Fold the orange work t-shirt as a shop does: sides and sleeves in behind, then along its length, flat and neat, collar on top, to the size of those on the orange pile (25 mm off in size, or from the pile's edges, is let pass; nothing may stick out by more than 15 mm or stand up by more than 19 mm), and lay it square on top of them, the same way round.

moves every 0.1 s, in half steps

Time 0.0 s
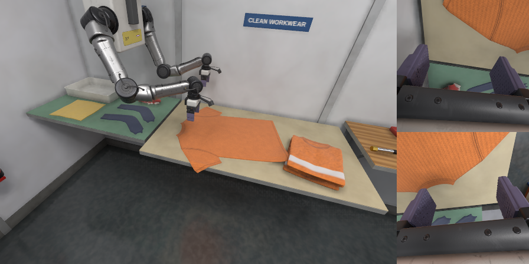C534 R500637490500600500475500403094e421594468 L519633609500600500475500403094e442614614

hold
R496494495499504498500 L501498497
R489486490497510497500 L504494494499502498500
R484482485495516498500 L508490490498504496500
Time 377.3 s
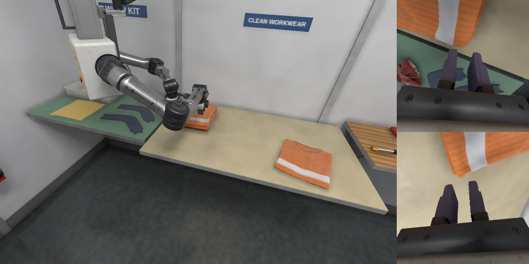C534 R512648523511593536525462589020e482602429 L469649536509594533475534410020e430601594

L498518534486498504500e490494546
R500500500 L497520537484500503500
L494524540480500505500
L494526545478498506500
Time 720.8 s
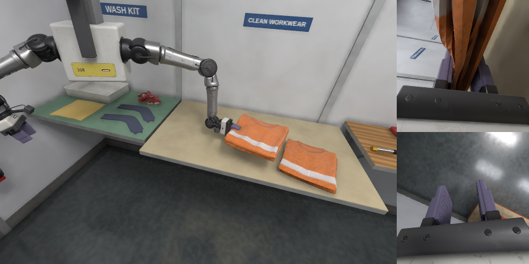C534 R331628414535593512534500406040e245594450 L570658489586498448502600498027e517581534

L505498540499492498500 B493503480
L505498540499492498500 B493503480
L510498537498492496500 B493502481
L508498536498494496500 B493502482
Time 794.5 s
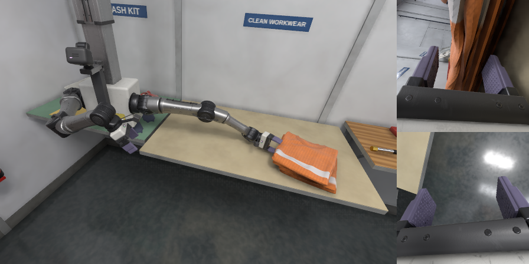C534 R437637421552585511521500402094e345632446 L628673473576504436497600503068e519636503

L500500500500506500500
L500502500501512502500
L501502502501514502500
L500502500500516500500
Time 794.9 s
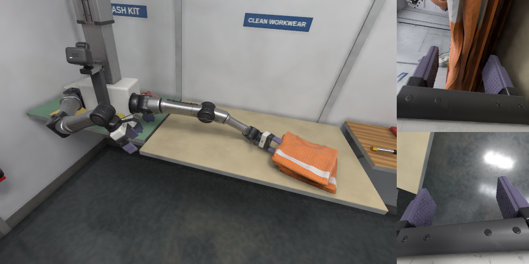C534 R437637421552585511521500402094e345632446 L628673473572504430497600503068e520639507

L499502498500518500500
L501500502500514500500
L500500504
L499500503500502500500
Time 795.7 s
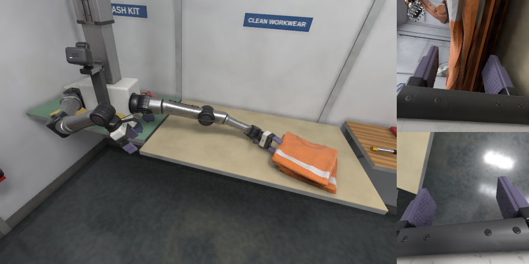C534 R437637421552585511521500402094e345632446 L628673473564504423497600503068e520649514

L501500502497500499460
hold
L500500500
L500500500500500500460
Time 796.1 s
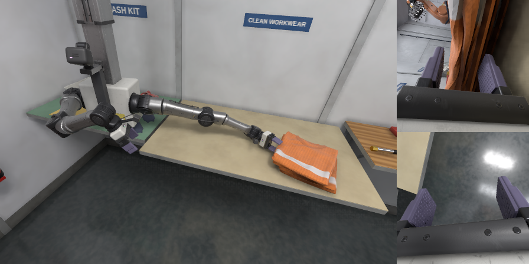C534 R437637421552585511521500402094e345632446 L628674473564503423498600502049e520650514

L500500500502500499460
L500500500502500499460
hold
hold
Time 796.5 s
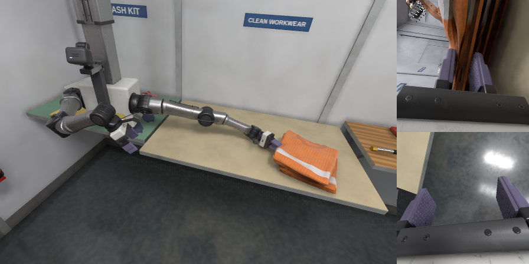C534 R437637421552585511521500402094e345632446 L628674473564504423498600503024e520650514

L500498500500500500500
hold
hold
hold
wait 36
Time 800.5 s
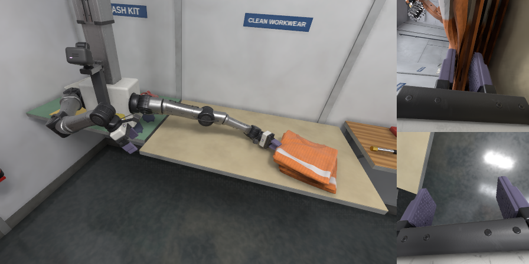C534 R437637421552585511521500402094e345632446 L628674473564504423497600502024e520650514

L502500499502500499540
L502500499502500499540
L502500499501500497540
L500500500501500497540
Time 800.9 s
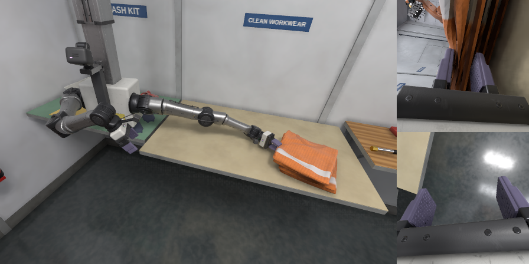C534 R437637421552585511521500402094e345632446 L628674473564504423497600503028e520651514

L500498500502500499536
hold
L500500500500500500500
hold
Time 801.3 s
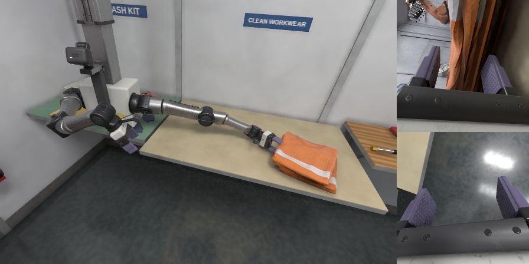C534 R437637421552585511521500402094e345632446 L628673473564504423498600503068e520650514

hold
hold
hold
L495498489
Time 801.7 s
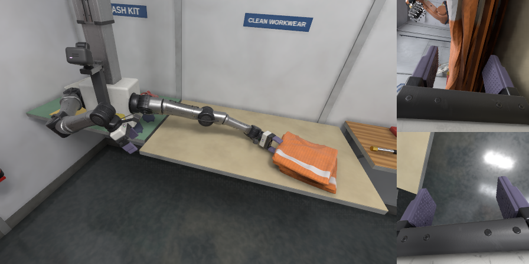C534 R437637421552585511521500402094e345632446 L628674473564504423498600503069e520650514

L488500483500496500500
L483500477500494500500
L482500475498492501500
L480500472498492501500
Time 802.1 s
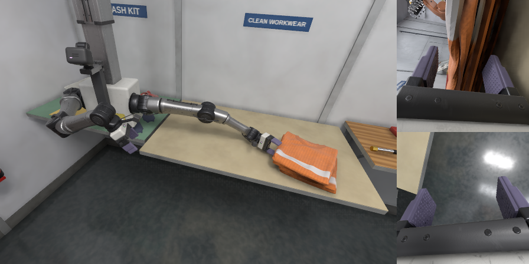C534 R437637421552585511521500402094e345632446 L625674468568504426498600503069e520638505

L480500470500494500500
L483500468500496500500
L488498468500496500500e497478488
L490500474
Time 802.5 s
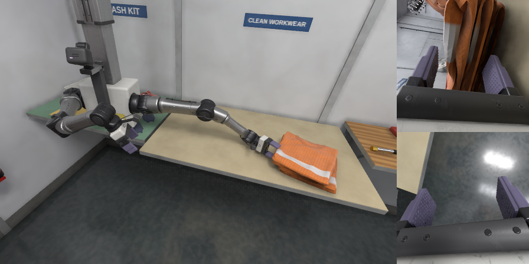C534 R437637421552585511521500402094e345632446 L621673461570503429498600502069e518631499

L491500480500498500500
L493500490
hold
hold
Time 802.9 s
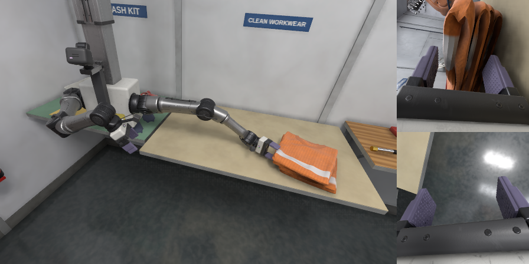C534 R437637421552585511521500402094e345632446 L620674459571503429498600502069e518629498

L502500499
hold
hold
L498500501501500502460
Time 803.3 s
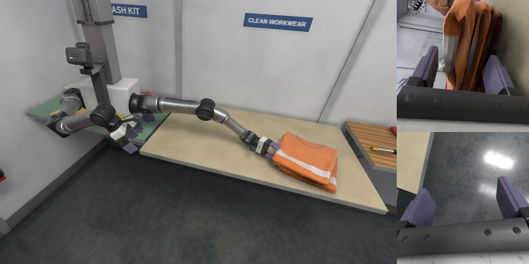C534 R437637421552585511521500402094e345632446 L620674459571504429497600503069e518630498

L498500501501500502460
L499498498500500500460
hold
L500500500
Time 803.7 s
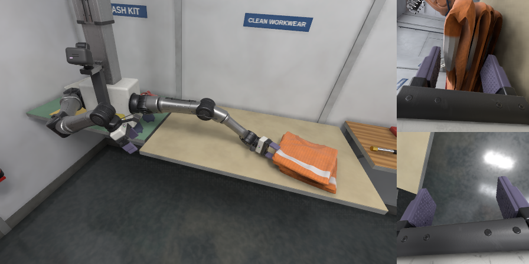C534 R437637421552585511521500402094e345632446 L620673459571504429497600503058e518629498

L501500502500500500460
L500500500500500500460
L500500500500500500460
L500498500500500500465
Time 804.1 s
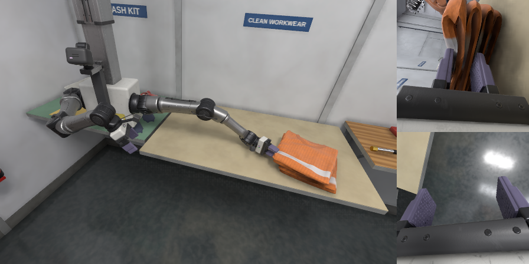C534 R437637421552585511521500402094e345632446 L620674459571504429497600503026e518629498

hold
hold
hold
hold
hold
hold
hold
L500500500
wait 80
L500500500500500500540
L500500500501502497540
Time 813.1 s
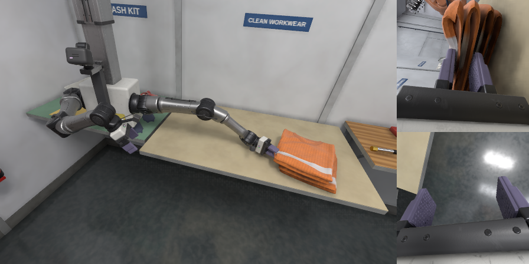C534 R437637421552585511521500402094e345632446 L620674459571504429497600503024e518629498

L500500500501502497540
L502498499500500500540
L501498497500500500540
L499498498500500500535
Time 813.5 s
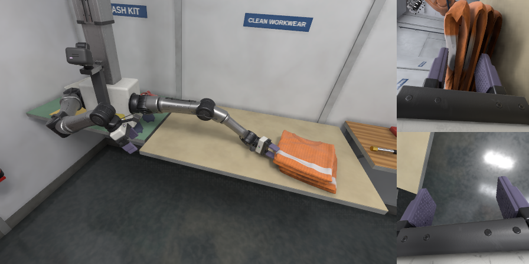C534 R437637421552585511521500402094e345632446 L620674459571504429497600503047e518629498

hold
L500500500
hold
hold
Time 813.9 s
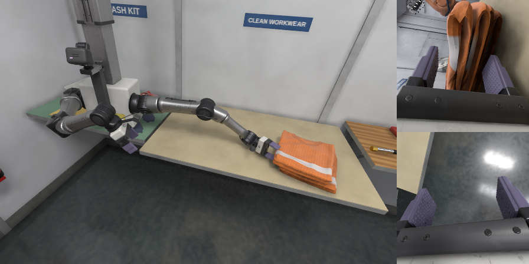C534 R437637421552585511521500402094e345632446 L620674459571504429497600503068e518629498

hold
L503500503499494498500
L504500505499488498500
L505498506499484498497
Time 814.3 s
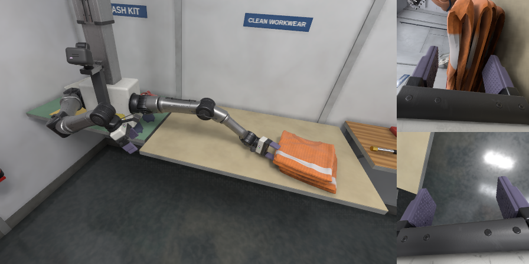C534 R437637421552585511521500402094e345632446 L621673460575503433498600502068e518629497

L508498507499482498500
L508498507499480498500
L508500507499480498500
L507498506499482498500
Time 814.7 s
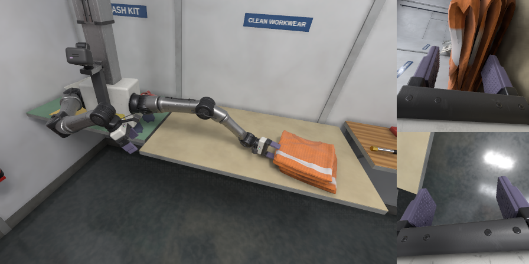C534 R437637421552585511521500402094e345632446 L622673461583501444499600501065e517626496

L505500506499484498500
hold
hold
hold
L500496500498500501460
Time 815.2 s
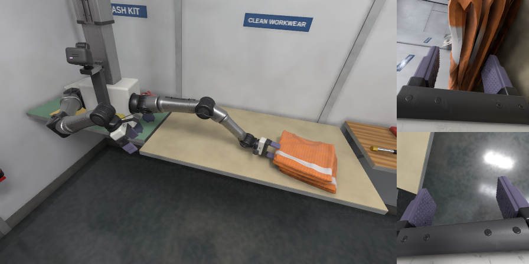C534 R437637421552585511521500402094e345632446 L623673462586501450500600501065e517626495

L500494500498498501460
L500496500498498501460
L500500500500500500460
L500500500499500498460
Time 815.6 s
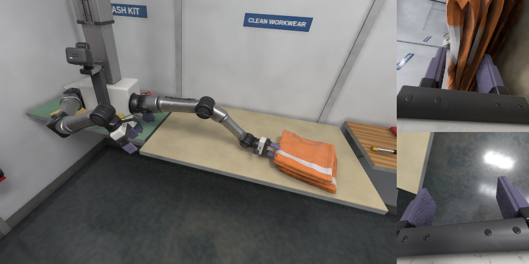C534 R437637421552585511521500402094e345632446 L623673462587501450499600500043e517625495

L500498500499500498460
L500498500500500500466
hold
hold
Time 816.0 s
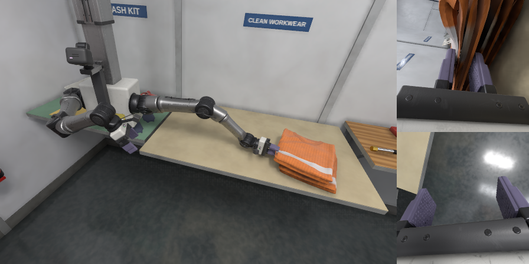C534 R437637421552585511521500402094e345632446 L623672462587500450500600500024e517625495

hold
L506500495
L513500490499502498500
L517498488
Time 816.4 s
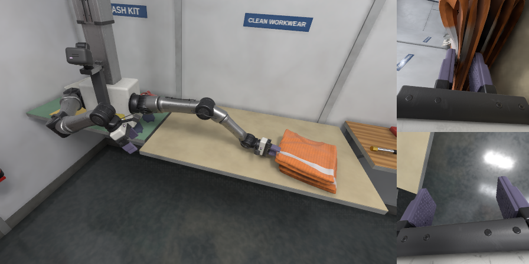C534 R437637421552585511521500402094e345632446 L624673461586500450499600500024e517627496

L518498487
L521500484
L521500484
L518500483499502498500
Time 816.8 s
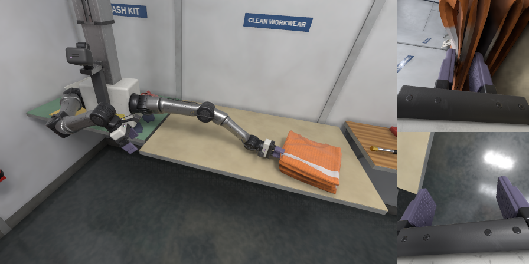C534 R437637421552585511521500402094e345632446 L629673457586500449499600500024e519635500

L520496486
L517492490499502498500
L514492498499500498500
L511498504499498498500e499552522
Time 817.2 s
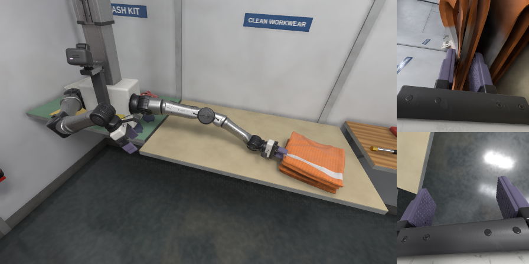C534 R437637422551585511521500402094e345632446 L632672456586501449499600500024e520645506

Le501542517
L502504504
hold
hold
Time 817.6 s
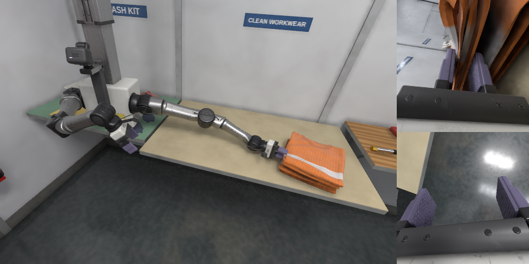C534 R437637421552585511521500402094e345632446 L633673456586500449499600500024e519650508

L503492501499498498540
L502486499501496497540e503478497
L500482496502496499540e501456482
L501484497502492504537e499444465
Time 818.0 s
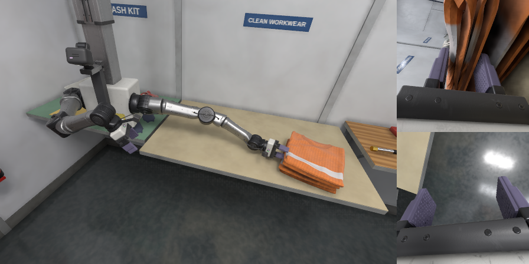C534 R437637422552585511521500402094e345632446 L633670456587501451499600501045e520645507

L505484502503486507500e497448464
L508488503508484512500
L508494503508484518500
L507500501509486520500
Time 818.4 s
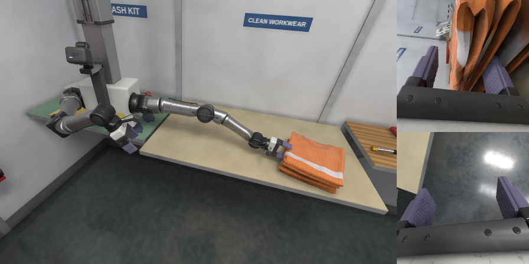C534 R437637421552585511521500402094e345632446 L634668456591511460490599504069e519637500

L505500497506492513500
hold
hold
hold
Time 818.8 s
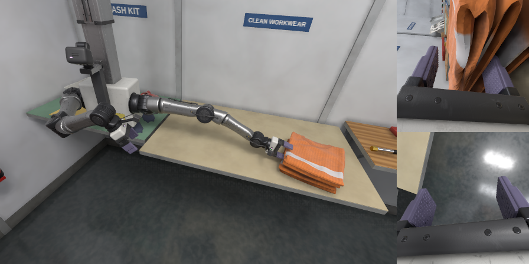C534 R437637421552585511521500402094e345632446 L634668456592517464485599506069e518636498

hold
L500500500
hold
hold
L502500499502498510500
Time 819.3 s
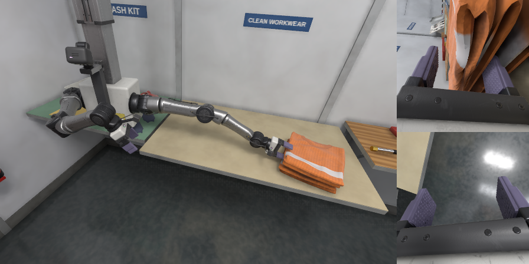C534 R437637421552585511521500402094e345632446 L634668456592517464485599507069e518636498

L502502499507494519500
L497502499507494519500
L492502497504496514500
L485502496502496508500
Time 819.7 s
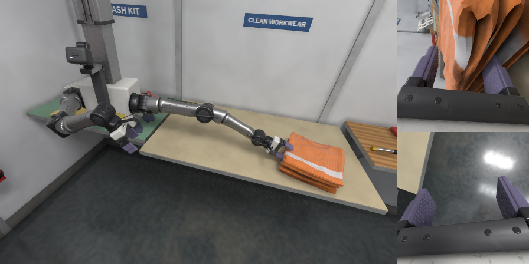C534 R437637421552585511521500402094e345632446 L634669456590528468473596509069e517633496

L481500502502496504500
L478500506501494502500
L475500507500494500500
L474502505500494500500
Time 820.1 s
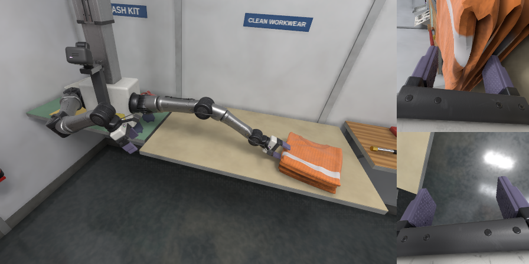C534 R437637421552585511521500402094e345632446 L629669457591531471471595509069e515623491

L478504504
L484504503500498500500
L488504503
L492502502
